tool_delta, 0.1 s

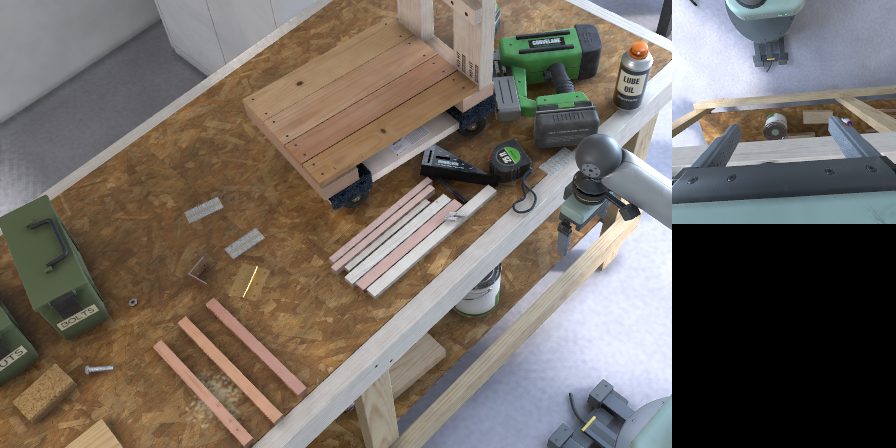R 325 1323 912, 0 100 0, -73 0 -69, 110. Base. Camera 2347, -10 80 59, 99 12 0

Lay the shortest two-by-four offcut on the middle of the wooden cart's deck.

R500500501500500500500 B500500500
